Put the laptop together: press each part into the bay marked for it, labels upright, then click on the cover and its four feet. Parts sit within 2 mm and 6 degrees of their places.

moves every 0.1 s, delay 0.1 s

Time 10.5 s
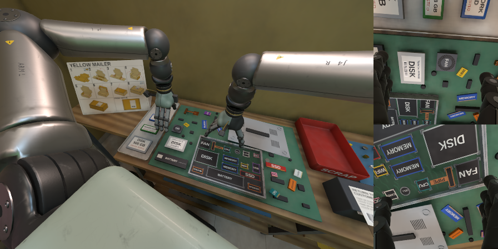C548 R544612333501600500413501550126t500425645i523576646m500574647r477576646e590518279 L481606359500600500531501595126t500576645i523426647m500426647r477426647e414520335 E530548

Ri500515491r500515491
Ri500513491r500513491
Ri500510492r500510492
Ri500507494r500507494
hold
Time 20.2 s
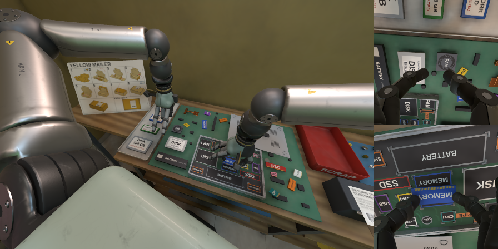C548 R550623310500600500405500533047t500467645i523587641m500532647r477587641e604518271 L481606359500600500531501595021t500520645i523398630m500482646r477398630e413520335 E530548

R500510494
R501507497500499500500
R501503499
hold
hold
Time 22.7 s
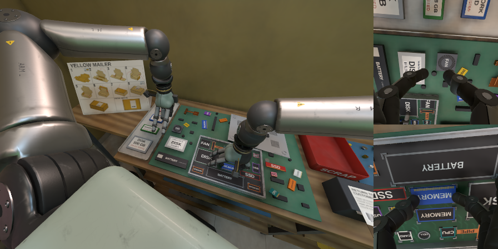C548 R550630309500600500405500531047t500467645i523587641m500531646r477587641e605523273 L481606359500600500531500595021t500520645i523398630m500482646r477398630e414520335 E530548

R501511498
hold
hold
R501504498500500500500m500494500
R501499498t500504500i500504497m500497500r500504497
R500497498t500499501i500511492m500501501r500511492
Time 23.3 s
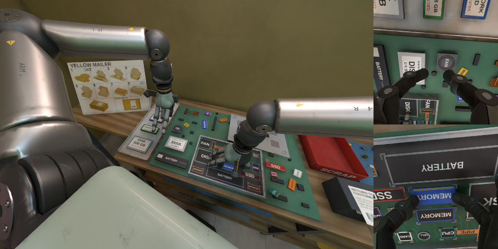C548 R550630309500600500405500531047t500466644i523587641m500531646r477587641e605523273 L481606359500600500531501595021t500520645i523398630m500482646r477398630e414520335 E530548

R500495498t500496501i500513491m500504501r500513491
R500491498t500495500i500511491m500505500r500511491
R500490499i500507495m500504500r500507495
R500493499
Rt500499500
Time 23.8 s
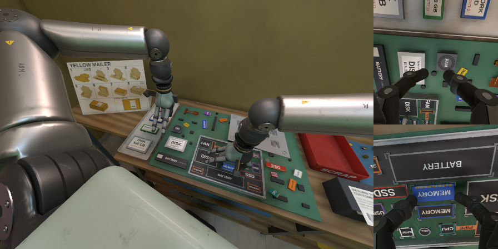C548 R550627309500600500405500531055t500463645i523601630m500536646r477601630e605521272 L481606359500600500531500595021t500520645i523398630m500482646r477398630e414520335 E530548

hold
hold
R503497497500498500500t500504500m500497500
R507494495498494501500t500507500m500493500
R513492491496489501500t500510500m500490500
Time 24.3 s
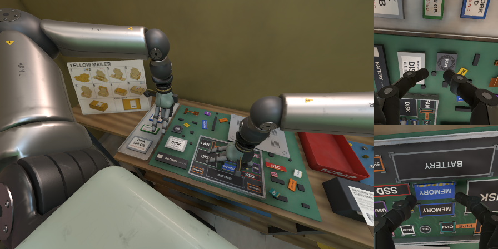C548 R551626308499600499404500527051t500465645i523602629m500534646r477602629e606520271 L481606359500600500531501595021t500520645i523398630m500482646r477398630e414520335 E530548

R520492488494484501500t500512500m500489500
R527494484491478500500t500512500m500488500e506490489
R532496480489473500500t500503499m500496499e502488491
R534498478488470499500t500505498i500495504m500493498r500495504
R534499478488469497500t500503500i500501500m500498500r500501500
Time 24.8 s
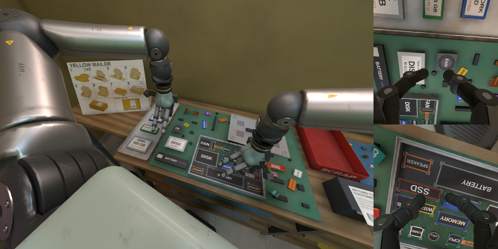C548 R566623299504598482401500483027t500476644i523601630m500521646r477601630e609515265 L481606359500600500531500595021t500520645i523398630m500482646r477398630e413520335 E530548

R534500478489470495500t500501500m500500501
R533500479490471494500t500503499i500499501m500496499r500499501
R527500482492475495500t500501501i500501499m500499501r500501499
R522500485494480495500t500500501m500499500e489492503
R514501489496487496500t500503500i500497502m500496499r500497502e490494503
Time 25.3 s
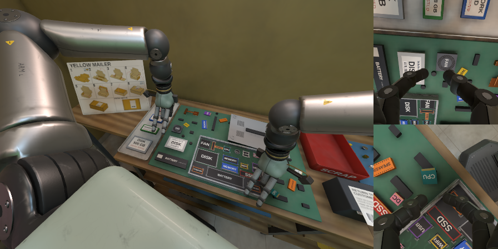C548 R582623289524593472422501438022t500479645i523602630m500518646r477602630e604510265 L481606359500600500531501595021t500520645i523398630m500482646r477398630e413520335 E530548

R508501494498493498500t500502500i500501500m500500501r500501500
R504502497499496499500t500503499i500500501m500497499r500500501
R502504498t500501500i500502498m500502501r500502498
hold
Ri500501499r500501499
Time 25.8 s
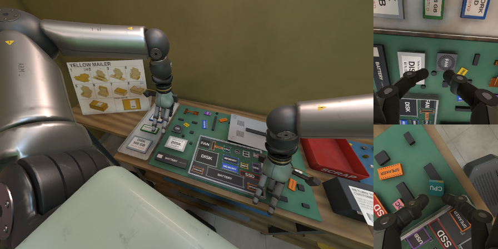C548 R585625287528592472427502432019t500481644i523600632m500517646r477600632e603509266 L481605359500600500531501595021t500520645i523398630m500482646r477398630e413520335 E530548

Ri500504496r500504496
Ri500504496r500504496
R500500498
R501501498500501502500i500502498r500502498
R502502498499502504500
R504502498499504507500
R505502498499506510500
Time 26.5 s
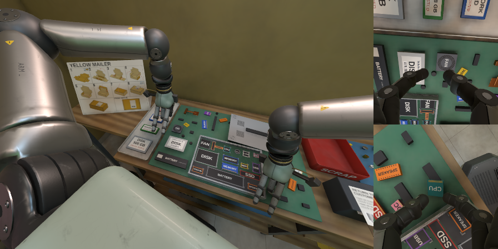C548 R585625287524592470425498434019t500481645i523599632m500518647r477599632e607511264 L481606359500600500531501595021t500520645i523398630m500482646r477398630e414520335 E530548

R506503498499507512500
R506503498498507513500
R506503498498506513500
R505503497499505511500i500503498r500503498e520515487
R503504497499504508500e518517490
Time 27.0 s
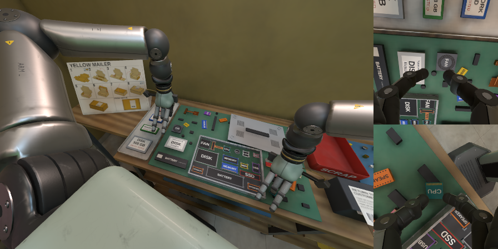C548 R587627286498594466420478444019t500481645i523599633m500518647r477599632e619516255 L481606359500600500531501595021t500520645i523398630m500482646r477398630e413520335 E530548

R502505497499503506500i500504497r500504497e513515494
R501506497
R500505497
R499504497
R499503497
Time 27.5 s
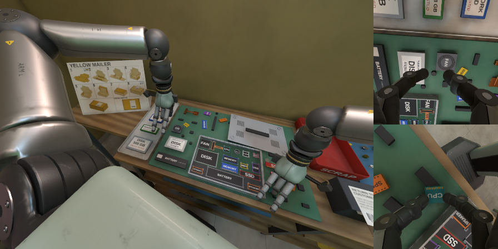C548 R588630285490593465420472447019t500481645i523602630m500518647r477602630e622521254 L481606359500600500531501595021t500520645i523398630m500482646r477398630e413520335 E530548

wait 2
R500500499t500499500i500502498
hold
Rt500499501
hold
Rt500502501i500502498m500496500
R500500498t500505500m500495500
R500501498t500505500m500498500
Rt500506500m500500499
R500501498t500506499
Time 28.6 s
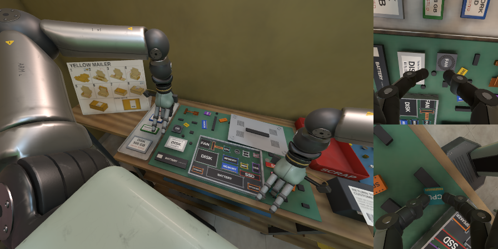C548 R588631285491593465420472447015t500484645i523601631m500517647r477601630e623521254 L481606359500600500531501595021t500520645i523398630m500482646r477398630e413520335 E530548

Rt500506500
Rt500501500i500502498m500499500
R500500498t500503498i500501499m500493498r500500499
Rt500504498i500498502m500492498r500497502
Ri500496503r500496504
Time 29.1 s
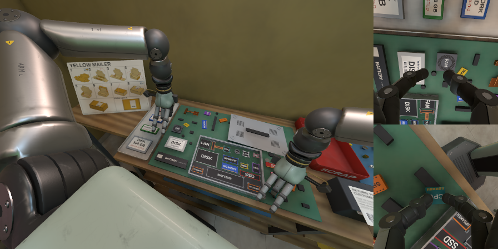C548 R588631285491593465420472447012t500487645i523599632m500516646r477598633e623521254 L481606359500600500531501595021t500520645i523398630m500482646r477398630e413520335 E530548

Ri500496503r500497502
R500501498i500497503r500499501
Ri500495503r500498502
Ri500496503r500496503
Ri500499501r500498501
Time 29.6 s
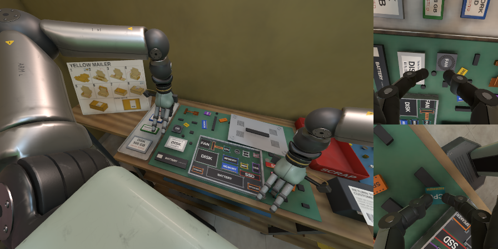C548 R588631285491593465420472447012t500487645i523590639m500516646r477594637e623521254 L481606359500600500531501595021t500520645i523398630m500482646r477398630e413520335 E530548

hold
Rr500499501
R500500498r500496502
R500498498r500497502
R498495499501501500500
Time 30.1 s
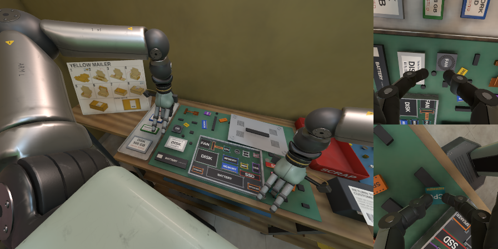C548 R588630285491593465420472447012t500487645i523593637m500516646r477589639e623521254 L481606359500600500531501595021t500520645i523398630m500482646r477398630e413520335 E530548

R496491503501503500500r500498501
R492486509502506499500
R488481516504510498500
R482482523506514498500
R476489530507518497500
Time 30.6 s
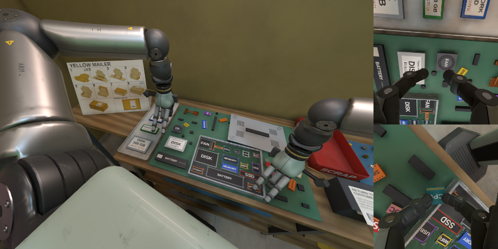C548 R582623293488595472412477458012t500487645i523593637m500516646r477587640e622519253 L481606359500600500531501595021t500520645i523398630m500482646r477398630e413520335 E530548

R472495534507521495500
R471497536507522495500e485503521
R470498537507522495500
R470499538507523494500
R470500537506523493500
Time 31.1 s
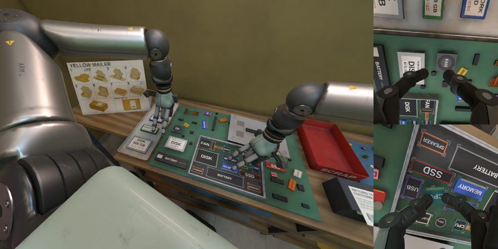C548 R568622311490599488401489491012t500487645i523593637m500516646r477587640e616520261 L481606359500600500531501595021t500520645i523398630m500482646r477398630e413520335 E530548

R471500536506522493500
R474500532505520493500
R478500525504516494500e469501522
R485503517503511496500
R491508511502507498500
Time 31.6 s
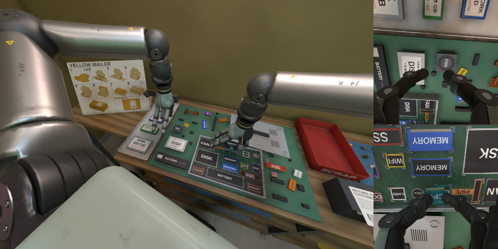C548 R554623330501600498404501528012t500487645i523593637m500516646r477587640e598523277 L481606359500600500531501595021t500520645i523398630m500482646r477398630e414520335 E530548

R496510505501504499500
R499509501
R500505499
hold
hold
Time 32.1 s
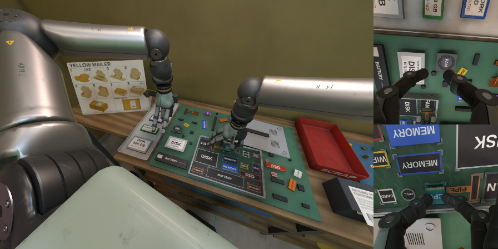C548 R552627331502600499405502531012t500487645i523593637m500516646r477587640e596526279 L481606359500600500531501595021t500520645i523398630m500482646r477398630e414520335 E530548

hold
R501502499
R501506499
R500507499
R500505499
R501504499
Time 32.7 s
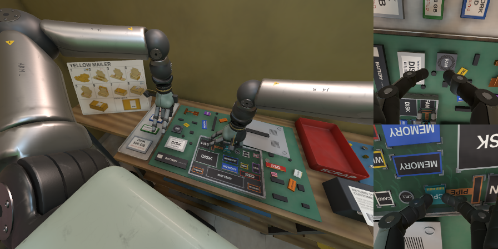C548 R552630332502600499405502531012t500487645i523593637m500516646r477587640e596528280 L481606359500600500531501595021t500520645i523398630m500482646r477398630e413520335 E530548

R501503499
R500503498
R500503498
hold
hold
R501501498t500503498i500501499m500495498r500501499
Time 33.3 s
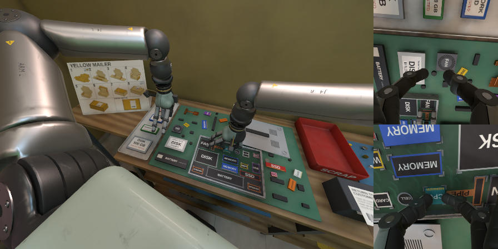C548 R552631332502600499405502531012t500486645i523593637m500516646r477587640e596528281 L481606359500600500531500595021t500520645i523398630m500482646r477398630e414520335 E530548

R500498498t500499499i500504496m500498499r500507495
R500496498t500496500i500508494m500501500r500512491
R501494498t500494500i500509492m500502500r500514490
R503490497500497500500i500507494m500502501
R506487496500494500500i500507494
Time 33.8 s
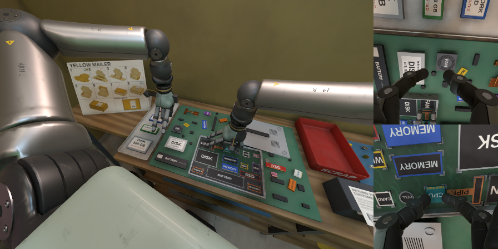C548 R553628331502600499404502530018t500482645i523597634m500517646r477602630e596527279 L481606359500600500531501595021t500520645i523398630m500482646r477398630e414520335 E530548

R512486493501489500500i500507494
R519486490501483500500i500504496
R527488488500477500500i500502498e515484483
R532493485500472500500e516485481
R533496483500469500500
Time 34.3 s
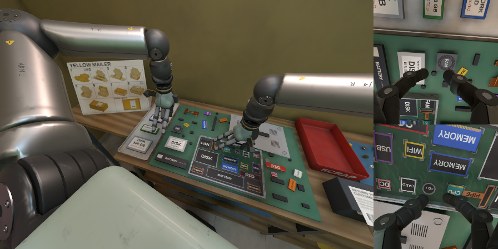C548 R564622326502600500400502494020t500480645i523602629m500518647r477603629e604519271 L481606359500600500531501595021t500520645i523398630m500482646r477398630e413520335 E530548

R534498483500468500500
R535499484500469499500
R535500483500468499500
R534499483500468500500e515491479
R534499483500468500500e515493478
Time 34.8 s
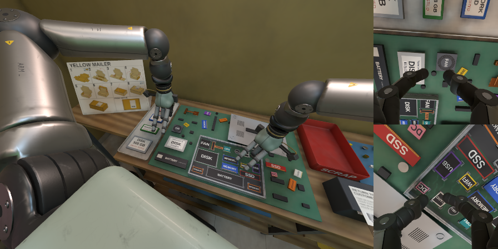C548 R583622318501600501421502438020t500480645i523603629m500518647r477603629e614514258 L481606359500600500531501595021t500520645i523398630m500482646r477398630e413520335 E530548

R534499483500469500500e519502478
R533499484500470500500e522510478
R528499486500474500500e520512481
R522500489500480499500e513507486
R515500492500486499500e507504492
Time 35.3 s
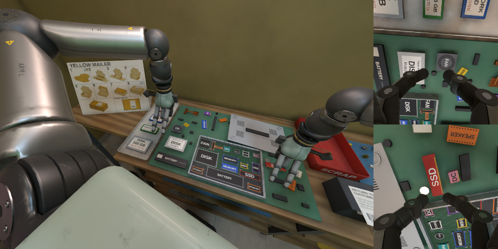C548 R599622310500600502461502408020t500480645i523603629m500518647r477603629e624517247 L481606359500600500531501595021t500520645i523398630m500482646r477398630e413520335 E530548

R508501495500492499500e505506496
R503502498500497500500e504508500
R501504498e504509502
Re502506502
hold
